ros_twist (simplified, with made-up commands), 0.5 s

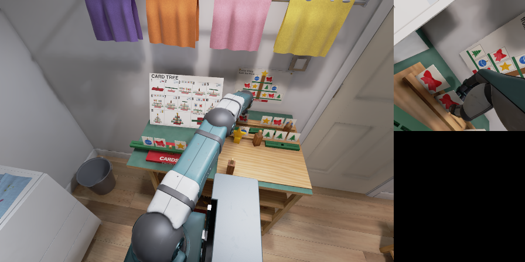R -182 -750 919, -24 0 -97, -1 -100 0, 14, tips 15 32 124, 21 61 125, 4 61 125. Base. Head -80 47. Camera -46 94 1650, 12 -67 -73, -98 -17 0

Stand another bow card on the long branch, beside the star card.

twist: {linear: {x: 0.000, y: 0.000, z: 0.000}, angular: {x: 0.00, y: 0.00, z: 0.00}}
gripper: {position: 0.002}
thumb: {thumb_x: 0.000, thumb_y: 0.006, thumb_z: 0.000}
index: {index_x: 0.000, index_y: -0.014, index_z: 0.000}
middle: {middle_x: 0.000, middle_y: -0.014, middle_z: 0.000}
cmd_vel: {linear: {x: 0.000, y: 0.000}, angular: {z: 0.000}}
head: {pan: 0.00, tilt: 0.00}
